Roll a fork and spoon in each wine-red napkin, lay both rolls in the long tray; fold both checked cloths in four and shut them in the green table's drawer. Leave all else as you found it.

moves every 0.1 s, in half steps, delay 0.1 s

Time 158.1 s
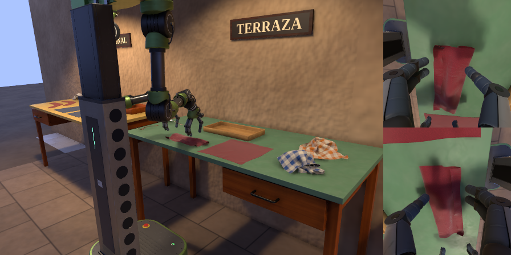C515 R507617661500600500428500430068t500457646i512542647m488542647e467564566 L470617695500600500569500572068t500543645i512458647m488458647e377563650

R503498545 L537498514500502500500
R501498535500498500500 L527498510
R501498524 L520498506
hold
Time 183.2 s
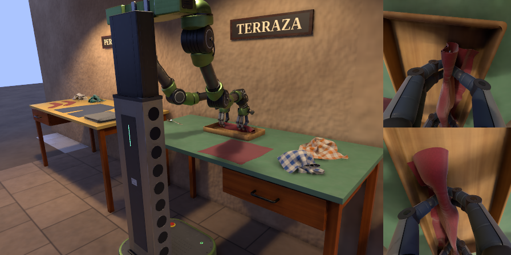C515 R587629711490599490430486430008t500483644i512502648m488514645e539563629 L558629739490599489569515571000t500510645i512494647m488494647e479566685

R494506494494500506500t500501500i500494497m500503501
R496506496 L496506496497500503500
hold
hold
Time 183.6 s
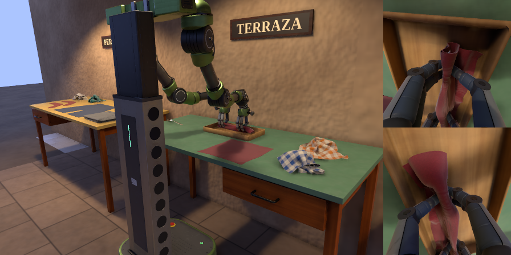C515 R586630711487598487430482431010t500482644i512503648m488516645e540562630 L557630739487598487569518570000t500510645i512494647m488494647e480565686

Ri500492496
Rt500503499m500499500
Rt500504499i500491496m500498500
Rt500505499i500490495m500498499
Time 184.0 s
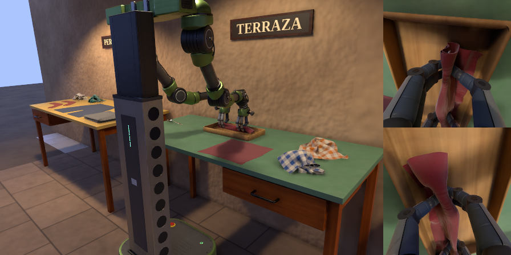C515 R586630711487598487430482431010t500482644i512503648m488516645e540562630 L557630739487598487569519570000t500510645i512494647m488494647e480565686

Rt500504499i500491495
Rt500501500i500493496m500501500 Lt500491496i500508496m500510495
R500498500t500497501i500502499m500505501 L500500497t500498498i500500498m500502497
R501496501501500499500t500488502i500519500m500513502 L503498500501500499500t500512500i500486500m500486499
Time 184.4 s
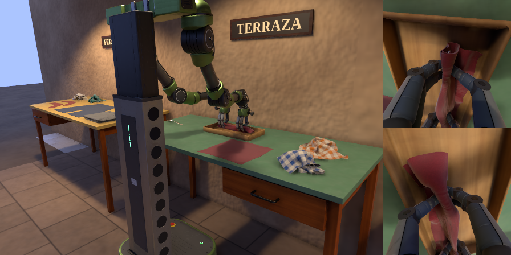C515 R586630711487598487430482431010t500482644i512503648m488516645e540562630 L557630739487598487569519570000t500510644i512493646m488493647e480565686

R503494503t500483501i500524499m500517501 L503496503t500522502i500478501m500476500
R504494504503500497500t500484501m500514501 L504494504503500497500t500522502i500477501m500476501
R504496504503500497500t500487500i500518499m500508500 L504494504503500497500t500513501m500485500
R504498504503500497500t500491500 L504496504503500497500
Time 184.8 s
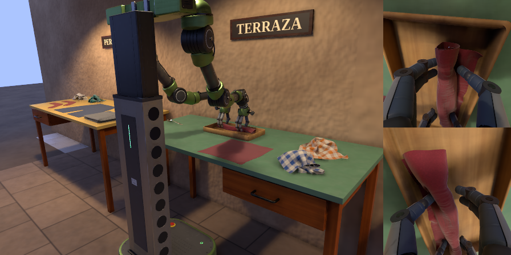C515 R587630711488598488430483431044t500467645i512525647m488532647e540562630 L558630739488598487569518571041t500530646i512472647m488472647e480565686

R504498504503500497500t500493500 L504498504503500497500
R506498503503500497500t500496500 L504498504503500497500
R506498503503500497500 L504496504503500497500
R504498504503500497500t500499501 L504496504503500497500
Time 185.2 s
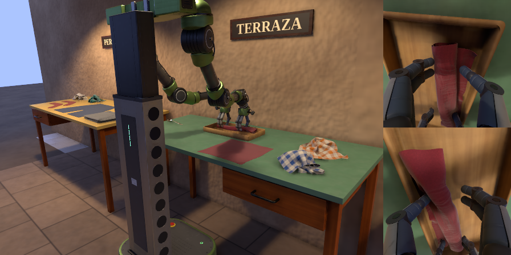C515 R588629712490599489430485430056t500461645i512534647m488534647e540561630 L559629740489599489569515571048t500533646i512468647m488468647e480565686

R504498504503500497500t500500501 L504496504504500496500
R506496506503500497500 L504498504
R504496504503500497500t500501500 L504498504503500497500
R503496503503500497500 L504498504503500497500
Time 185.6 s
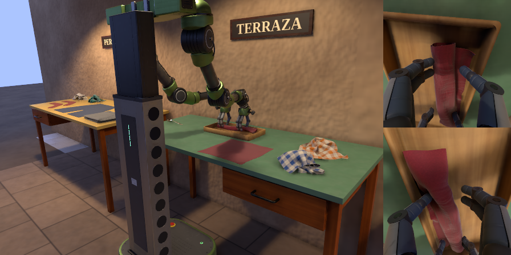C515 R589629713491599491430487430055t500462646i512535647m488534647e540561630 L560629741491599491569513571048t500533646i512468647m488468647e480565686

R500498500503500497500 L504496504503500497500
Rt500501500 L504498504503500497500
R499498499
R499498499501500499500t500501500
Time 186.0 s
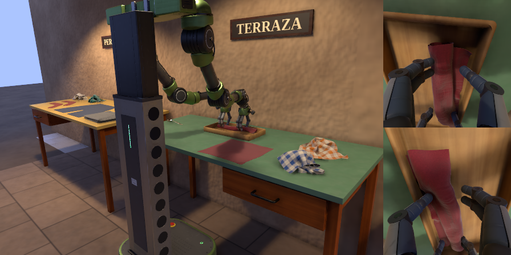C515 R589629714493599492429489430054t500463646i512535647m488534647e540562630 L561629742492599492569511571048t500533646i512468647m488468647e480564686

Rt500501500
hold
hold
hold
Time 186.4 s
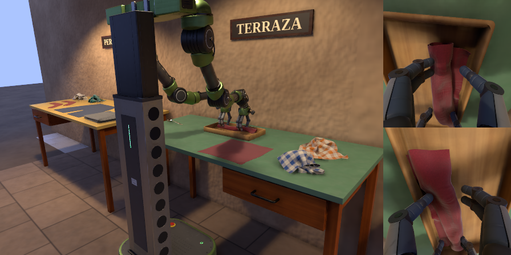C515 R589629714493599492429490430053t500464646i512535647m488534647e540562630 L561629742493599492569511571048t500533646i512468647m488468647e480564687

hold
hold
L497496497
hold
hold
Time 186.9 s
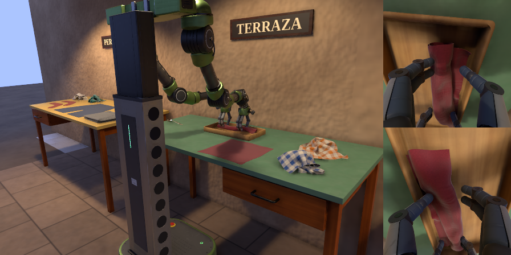C515 R589629714493599492429490430053t500464646i512535647m488534647e540562630 L561629742493599492569511571048t500533646i512468647m488468647e480564686

hold
hold
R503494500501500499500 L501496501501500499500
R503490503 L504492504503500497500
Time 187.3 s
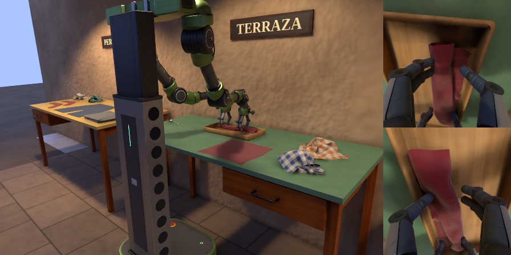C515 R589629714493599492429490430053t500464646i512535647m488534647e540562630 L561629742493599492569511571048t500533646i512468647m488468647e480565686

R507484507504500496500 L508486508504500496500
R510478510506500494500 L511482511506500494500
R510472510507500493500 L511476511507500493500
R507470507508500492500 L508472508508500492500
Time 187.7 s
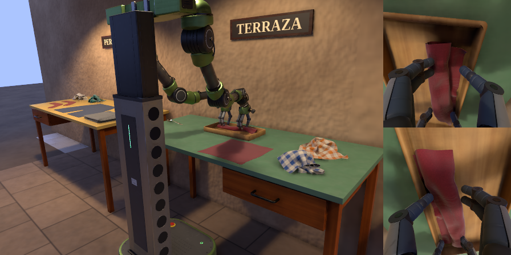C515 R591627715495600494429493430053t500464646i512535647m488534647e540562630 L562627744495600494570508571048t500533646i512468647m488468647e480564687

R504468504508500492500 L506470506508500492500
R501468501508500492500 L501468501508500492500
R500468500507500493500 L500466500508500492500
R500468497507500493500 L499466499508500492500
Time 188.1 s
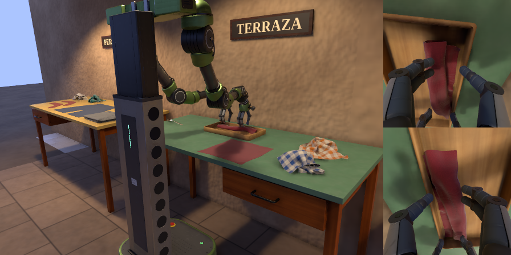C515 R592622716500600499429499430053t500464646i512535647m488534647e539564628 L564622745500600499570501572048t500533646i512468647m488468647e479566686

R497468494507500493500 L496468496508500494500
R496470490507500493500 L490470493507500496500
R492472486506500494500 L487470490506500494500
R492470486506500494500 L484470487506500494500
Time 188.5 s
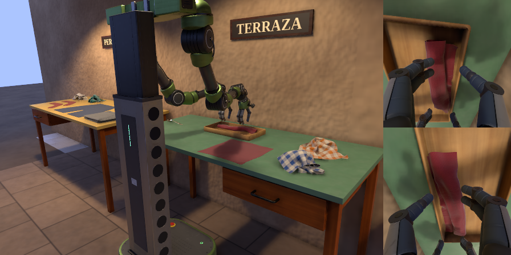C515 R592617716504600503429505430053t500464646i512535647m488534647e537566625 L563617745503600504570495572048t500533646i512468647m488468647e476568683

R490472484506500494500 L483472486506500494500
R490472484506500494500 L484472487506500494500
R492476486 L484476490
R494482489503500497500 L489480492503500497500
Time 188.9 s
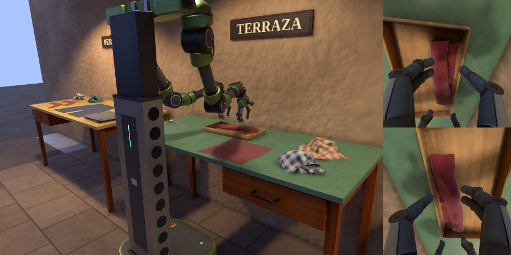C515 R590613713507600506429509430053t500464646i512535647m488534647e535568622 L561613743507600507569491571048t500533646i512468647m488468647e473570681

hold
hold
hold
hold
L500504500501500499500
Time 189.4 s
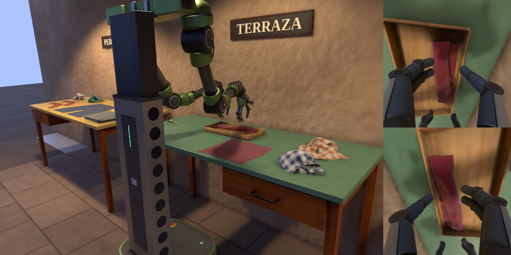C515 R590611713508599507429510430053t500464646i512535647m488534647e534569620 L560611742507599507569490571048t500533646i512468647m488468647e471571680

L500512500
L500526500503500497500
L503538500504500496500
L504546499506500494500
